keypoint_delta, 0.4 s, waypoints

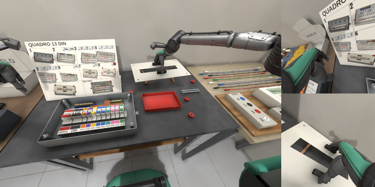R 130 325 565, 0 100 0, -20 0 98, 96, tips 15 -17 121, 22 113 121, 4 112 123, -12 112 119, -28 103 103. L -503 276 307, 0 100 0, 69 0 -72, 32, tips 15 -14 125, 15 -79 125, 6 -44 74, -10 -40 66, -21 -39 60. Base. Head -9 38. Camera 426, 2 72 70, 100 -2 0

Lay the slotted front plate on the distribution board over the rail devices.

R488493407526499507475500490t498522504i499480506m501490502r500495502l500501499 L500500500504499496497499503t500500500i500500500m500500499r500500500l500500500 B500500500 E500500
